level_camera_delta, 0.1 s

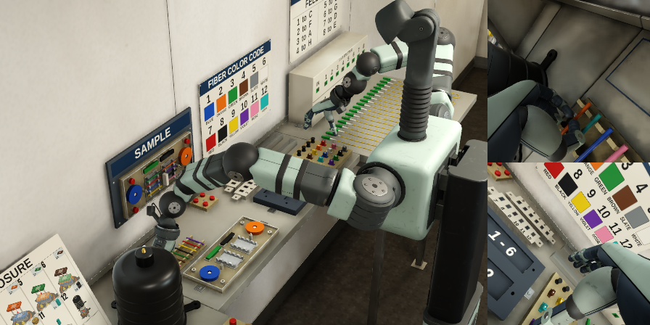R 217 1017 1863, 0 100 0, -85 0 52, 81, tips 13 -10 103, 18 89 104, 3 90 105, -11 90 102. L -247 1181 1385, 10 98 16, 51 -19 84, 0, tips 15 -30 91, 16 -49 92, 5 -36 62, -8 -34 56. Base. Camera 1194, -1 52 85, 100 2 0

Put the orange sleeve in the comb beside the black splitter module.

R500500500 L500503499t500500500i500500500m500500500r500500500 B500500500
